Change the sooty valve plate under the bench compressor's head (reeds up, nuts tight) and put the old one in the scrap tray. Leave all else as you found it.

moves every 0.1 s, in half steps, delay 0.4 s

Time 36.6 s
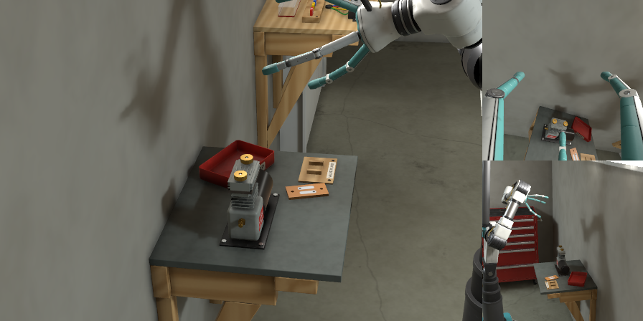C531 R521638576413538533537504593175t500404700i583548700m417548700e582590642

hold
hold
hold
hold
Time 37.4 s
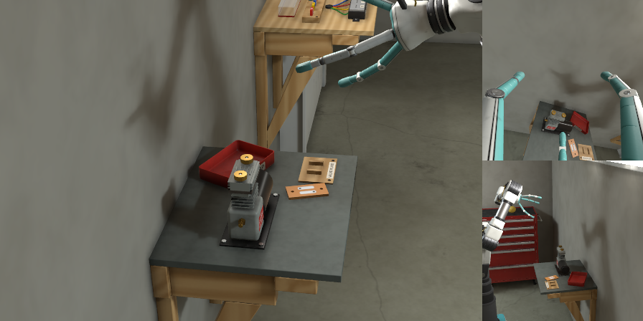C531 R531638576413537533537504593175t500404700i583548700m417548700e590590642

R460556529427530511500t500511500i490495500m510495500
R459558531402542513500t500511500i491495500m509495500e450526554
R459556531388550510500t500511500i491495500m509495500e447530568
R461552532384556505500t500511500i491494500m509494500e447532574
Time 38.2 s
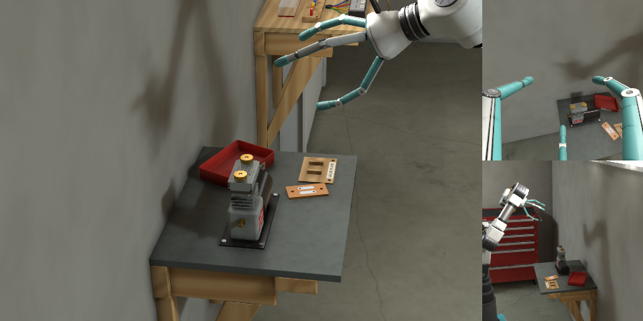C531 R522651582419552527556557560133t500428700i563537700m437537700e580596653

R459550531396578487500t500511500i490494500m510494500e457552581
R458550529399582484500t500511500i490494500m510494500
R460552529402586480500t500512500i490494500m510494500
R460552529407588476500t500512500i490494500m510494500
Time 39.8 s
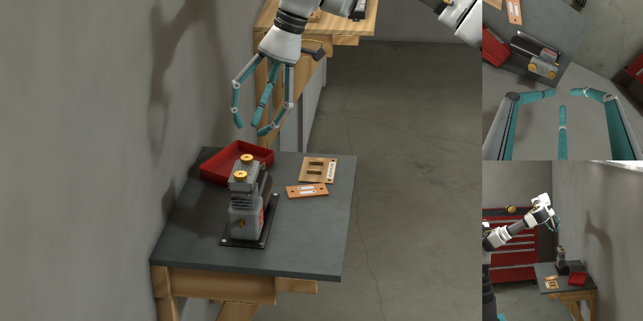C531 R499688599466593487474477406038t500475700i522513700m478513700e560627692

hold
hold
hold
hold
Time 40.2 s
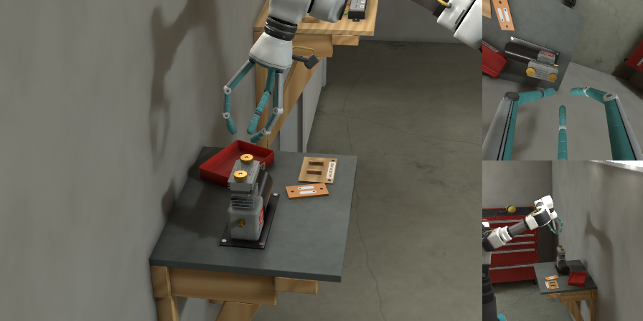C531 R497691601467593486468475408038t500475700i522512699m478512699e560629693

hold
hold
hold
hold
R505496496
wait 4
R500506500495514498500
R497514503491530495500
R494520507484556487500e497504497
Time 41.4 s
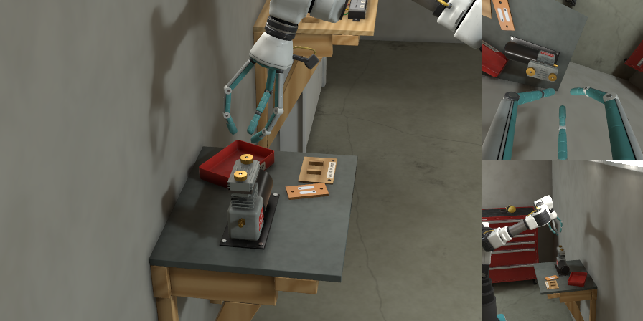C531 R497691600467593486468475408038t500475700i522512699m478512699e560629693

R492522507477580481500e497500493
R491524506473602476500
R491524506472616472500
R490526506474622472500e491502476
R490526506476626471500e492500475
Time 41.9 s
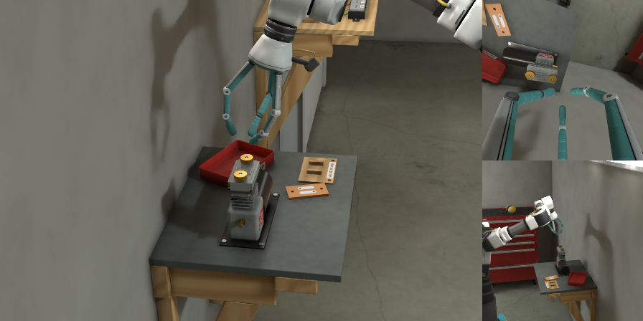C531 R496693601469594487452472417038t500475700i522512699m478512699e559629693

R491524506478628472500e492496469
R491524506481630473500e491496467
R491524506483630474500e490496463
R491526504488630475500e488500459
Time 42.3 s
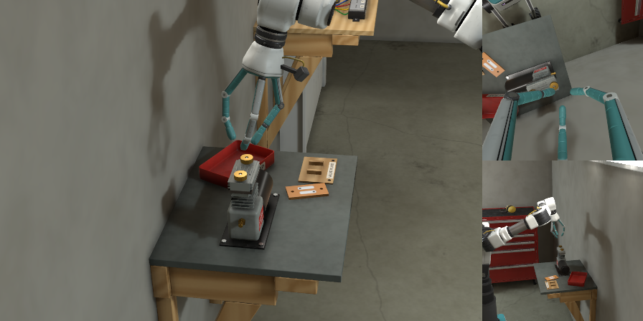C531 R495697603476596490411474464038t500475700i522512699m478512699e558629689

R493526503491630476500e490498459
R493528503494630479500e490500457
R494526502496630480500e492498458
R494526502500626483500e491500456
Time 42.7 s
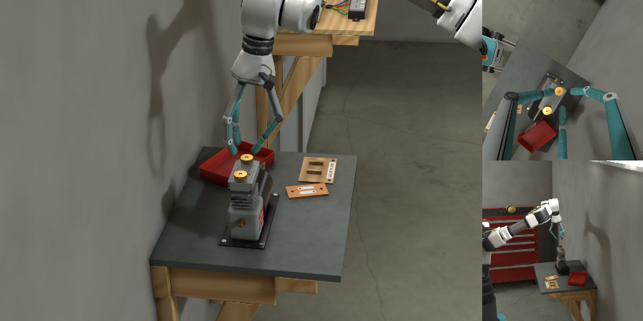C531 R494702604485599494406488532038t500475700i522512699m478512699e557628684

R496526501501614487500e494500464
R498528501501598491500e493502471
R500532500502570495500e495506481
R502536499501544497500e494510490
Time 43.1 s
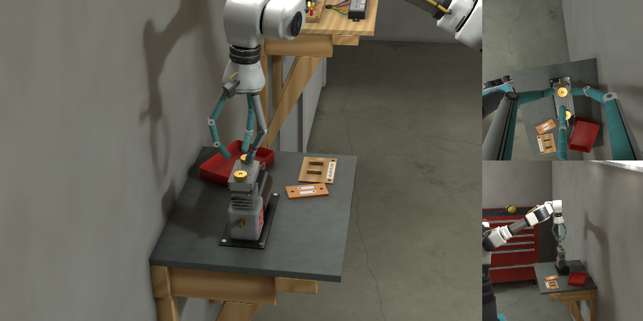C531 R493706605494600498448499585038t500475700i522512699m478512699e556627677

R502536499
R501532497
R501520497500504500500
hold
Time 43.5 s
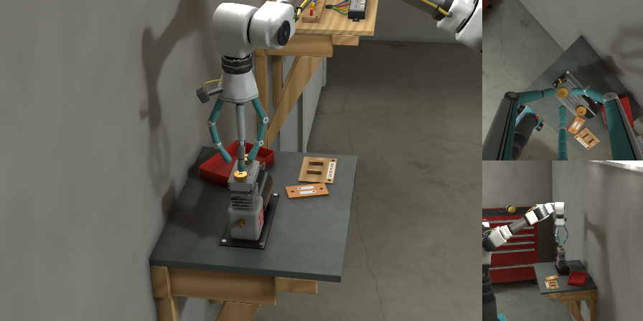C531 R493711606499600500496500600038t500475700i522512699m478512699e555627673

hold
hold
hold
hold
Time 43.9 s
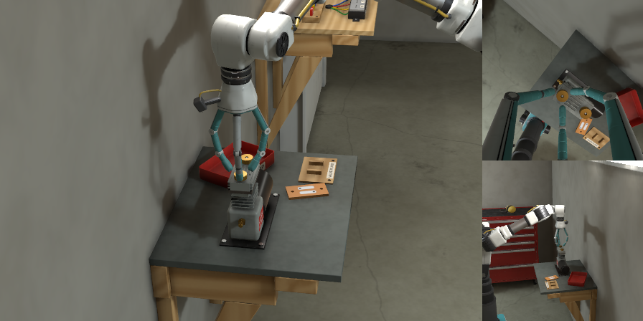C531 R492716606500600500503500600038t500475700i522512699m478512699e554629673

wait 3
R504502499t500505500i496498500m504498500
R504504499
R504508499t500505500i496498500m504498500
R504508499t500505500i496498500m504498500
Rt500503499i496498499m504498499
R502504499500492500500t500507497i492495497m508495497
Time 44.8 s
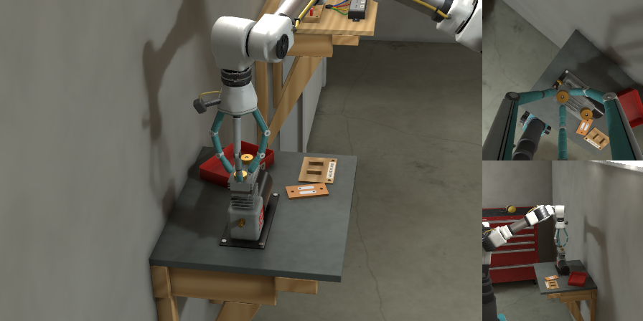C531 R493717606500600500503500600031t500479700i519511699m481511699e554629673

R502502499500452500500t500510496i487493495m512493495
R501500497500404500500t500510497i488493496e489528511
R502500499500366500500m512495496
R502498499500346500500i489491496e488534513
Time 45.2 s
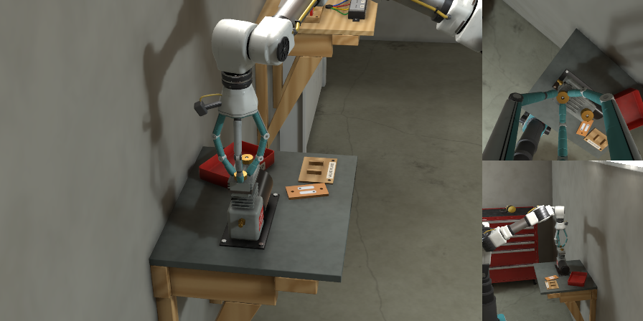C531 R493718606500600500502500600023t500482699i515509699m485509699e554629673

R502500499500340500500t500507498i492492497m510496497
R502498499501338502500i491492497m511496497
R501498497501336502500t500508498i490492496e488540513
R501498497501336502500t500509498i489492496m512495496
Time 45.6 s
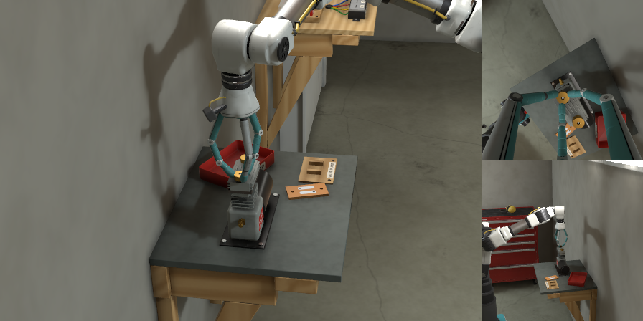C531 R493718606500600500447500585021t500484698i514509698m485508698e552634675

R501500497500336500500e490534506
R503498497502338499500i489491496
R503498497502338499500
R503500497501338502500e491532504
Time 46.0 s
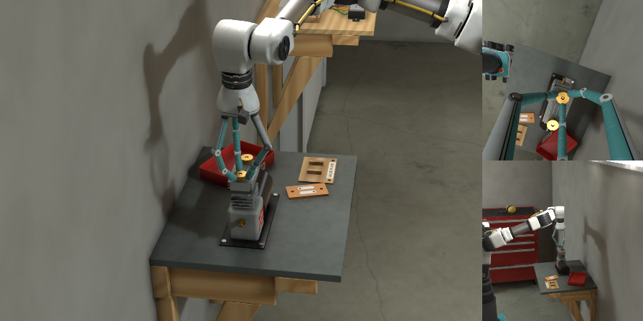C531 R493718606500600500401500514021t500483698i515509699m485508698e551639678

R503500497500336500500
R504498499500336500500e496522506
R503500497500336500500t500507498i492492497m511497497
R504498499500336500500i490491496m513496496
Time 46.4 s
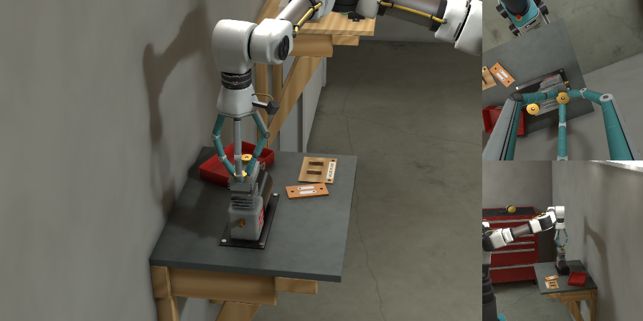C531 R493718606500600500425500434021t500484699i514509699m485508698e549644679

R504498499501336502500t500508498e494522502
R504500499501336502500
R504498499501338502500
R504500499500338500500e496520501
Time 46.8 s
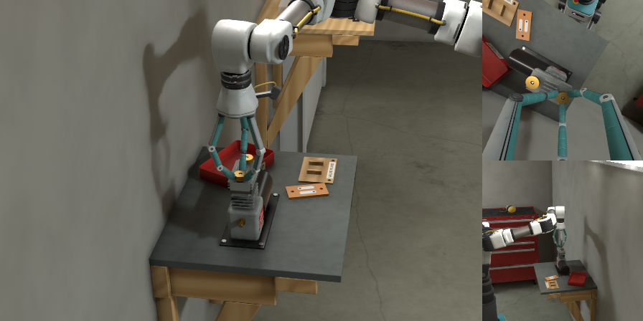C531 R493718606500600500502500400021t500484699i514509699m485508698e549647679

R504500499502338499500
R504498499500336500500
R504500499501336502500e496520500
R504500499501336502500
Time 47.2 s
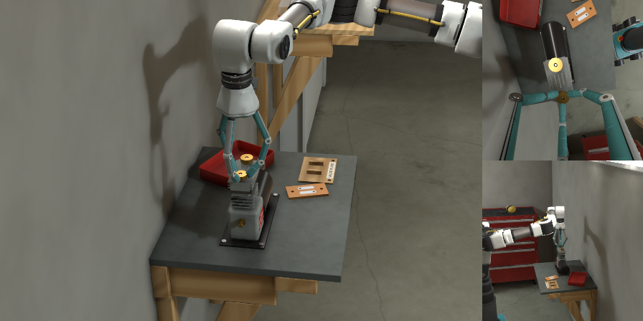C531 R492718606500600500578500437021t500483699i515509699m485508698e548651680

R504498500501336502500
R502500499500346500500e497516499
R502500499500386500500
R502500499500432500500
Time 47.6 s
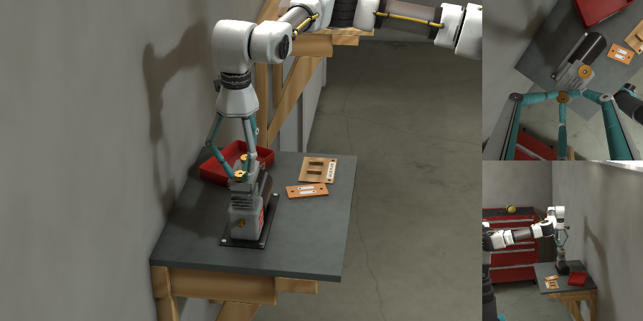C531 R493718605500600500598500519021t500483699i515508699m485508698e547653680

hold
hold
hold
hold
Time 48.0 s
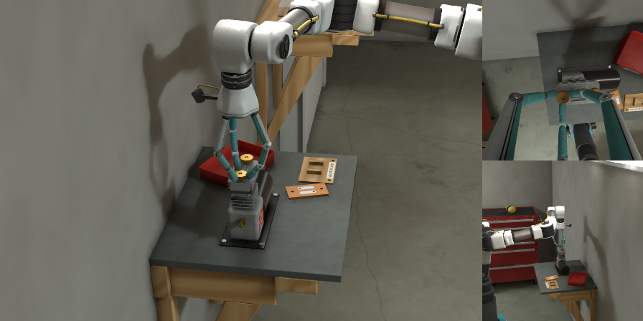C531 R493718605500600500564500577021t500483699i515508699m486508698e547655680

R502498499500512500500t500507498i492494497m509497498
R502496499500528500500t500502499i497498499m503499499
R502494499500568500500t500499500i501500500m499500500
R502496499500606500500t500499500i501501500m499500500e502488499
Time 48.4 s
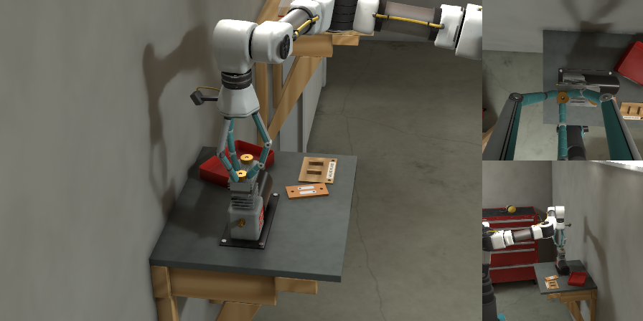C531 R493718605500600500560500580021t500483699i515508699m486508698e547655680

R502496499502636499500t500499500i501501500m498501500
R502496499502652499500t500498500i502502500m498501500
R503496497500658500500t500498500m498501500e500488496
R501498497500660500500
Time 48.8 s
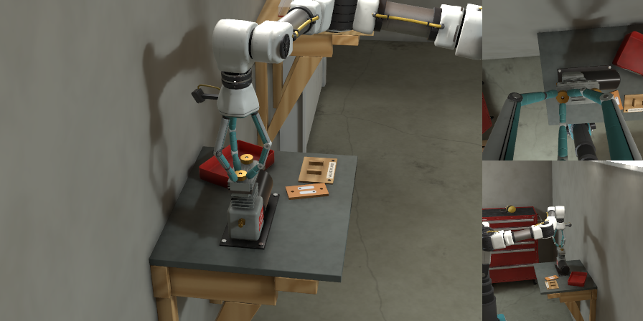C531 R493717606500600499579500561025t500481699i517508699m485509699e547655680

R501498497500660500500t500499500e504482499
R502498499500660500500t500498500i501501500m499501500
R503496497500660500500m498501500e506476498
R503496497500660500500
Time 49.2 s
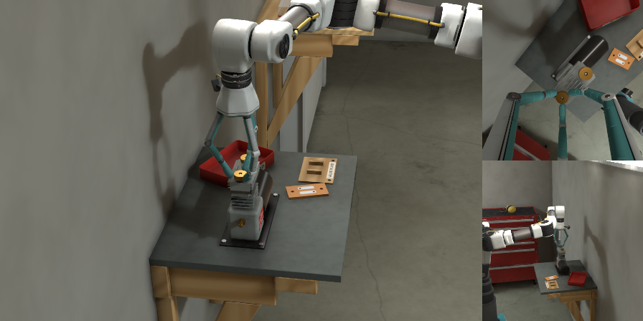C531 R493717606500600500599500484029t500479699i519510699m482510699e548652680

R503496497500660500500
R503498497500662500500e505480496
R502498499500662500500i501501501m499500501
R502498499500662500500e504478494
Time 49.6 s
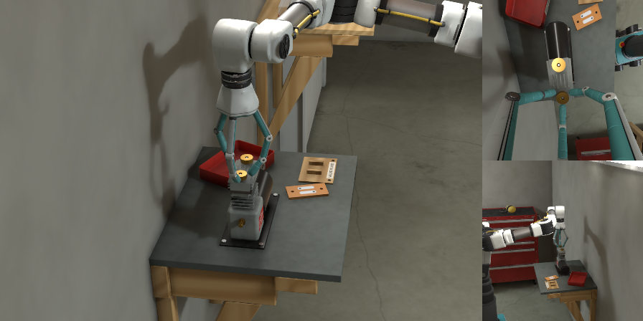C531 R493717606500600500552500415033t500477699i520511699m481511699e548649680

R503498497500660500500
R501498497499660498500e503478492
R501496497500660500500
R504496499500660500500e508472493
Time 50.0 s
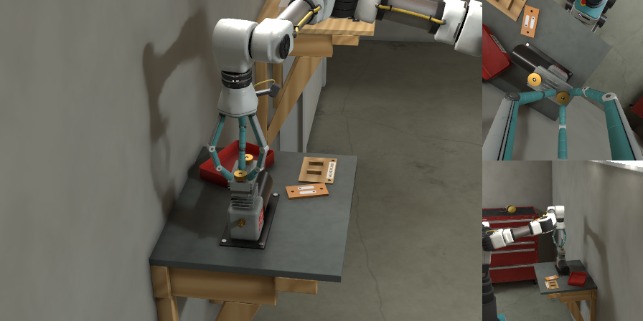C531 R493717606500600500469500405034t500477699i521512700m479511700e549645679

R504498499500660500500
R502500499500660500500e510472494
R501498497498662501500
R501498497500662500500e511470489
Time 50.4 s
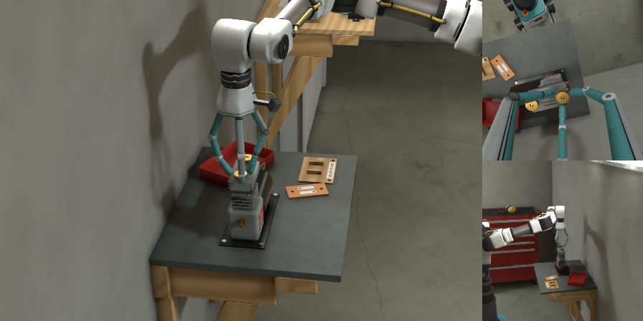C531 R493717606500600500408500460035t500477699i521512700m479511700e550641678

R501496497500660500500
R504496499500660500500e511466485
R503498497500660500500
R502498499500654500500e512466480
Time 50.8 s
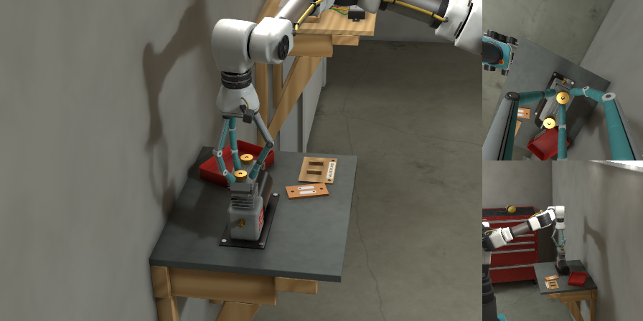C531 R493717606500600500410500544035t500477699i521512700m479511700e551637677

R502498499500614500500
hold
hold
hold
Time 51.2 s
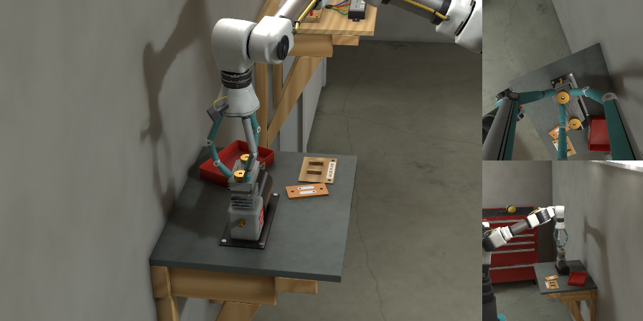C531 R493717606500600500474500596035t500477699i521512700m479511700e553631674

hold
hold
R503498497500498500500t500502501i497498500m503499500
R503500497500494500500t500504501i495497500m505498500
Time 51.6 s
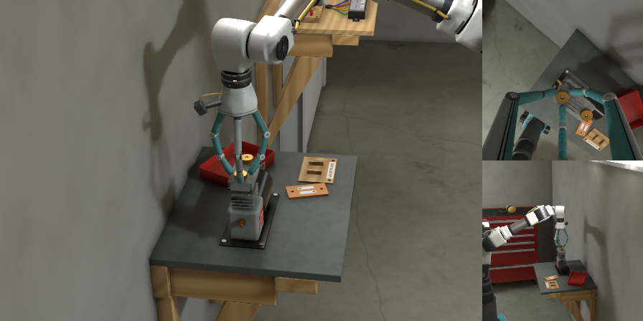C531 R493717606500600500502500600035t500477699i521512700m479511700e554629673

R503502497500490500500t500505500i495497500m505498500
R501502497500480500500t500504499i496498499m504498499
R501500497500442500500t500508498i491495497m509495497
R501500497501400502500t500510496i487492495m513493495e490528513
R502498499501364502500t500509497
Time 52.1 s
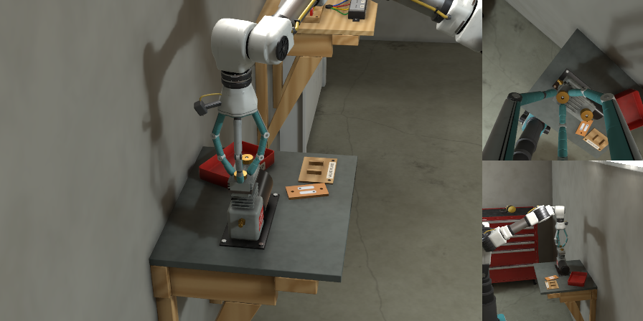C531 R493717606500600500500500600025t500481700i516510700m484510700e554629673

R502498499501348502500i489491496e486536514
R502498499500342500500t500506499i492492497m511496497
R502498499500340500500e487536510
R501498497500340500500m511497497
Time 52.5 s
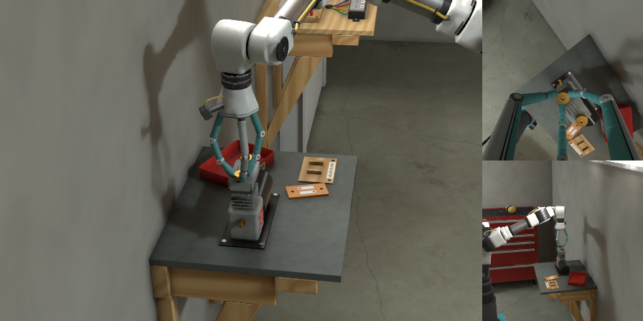C531 R493718606500600500460500591021t500484699i514510699m485508699e553633675

R501498497500340500500
R503498497501340502500e487532505
R503498497501338502500
R503498497501338502500e494524507
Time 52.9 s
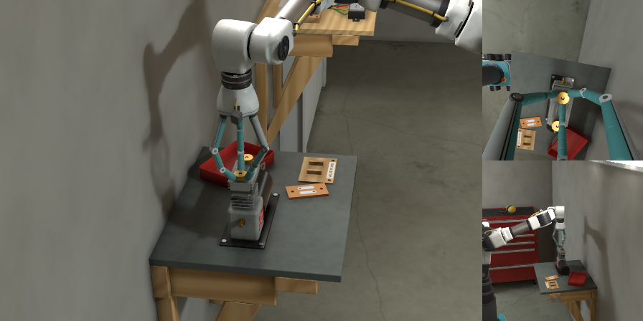C531 R493718606500600500405500530021t500483699i515509699m485508699e551638677

R503498497500338500500t500506498i492494497m510498497
R503498497502338499500
R503498497502338499500t500507498i490493497m512497497e494526500
R503498497500338500500t500509497i488491495m514495495
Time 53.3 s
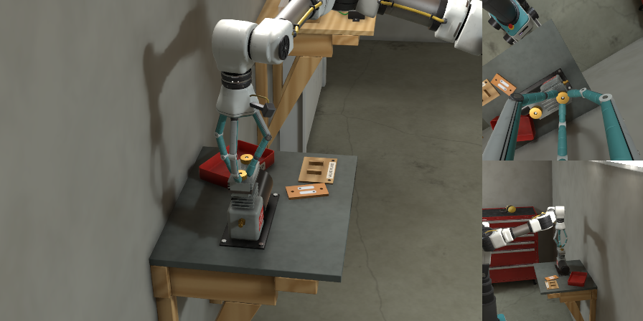C531 R493718606500600500415499448021t500483699i515509699m485508699e550643679

R503498497500340500500t500510497i487490495m515495495
R503498497500340500500e494526500
R504498499501340502500
R504498499501338502500e497516503
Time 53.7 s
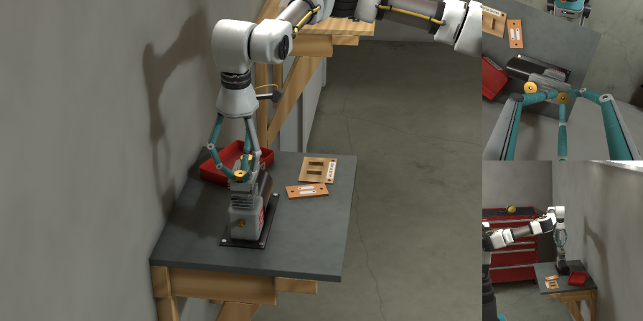C531 R492718606500600500484500401021t500484699i515509699m485508699e549646679

R504498499501338502500
R504498499500338500500
R504498499500340500500e496520500
R504498499500340500500
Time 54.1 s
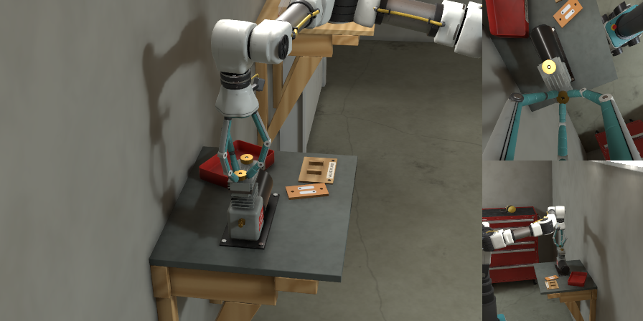C531 R492718606500600500564500423021t500484699i515509699m485508699e548650679

R504498499501340502500
R504498499501338502500e496520500
R502498499501346502500
R502498499500386500500
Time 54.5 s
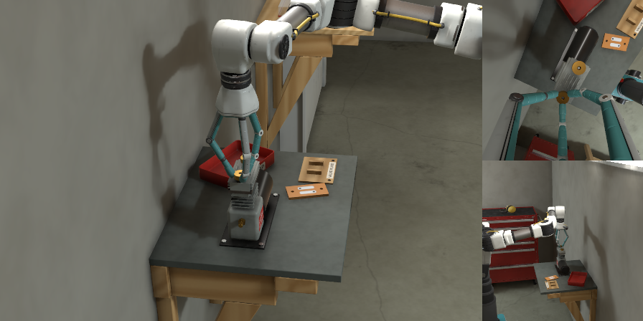C531 R493717605500600500600500498021t500484699i515509699m485508699e547653680

R502498499500432500500
hold
hold
hold
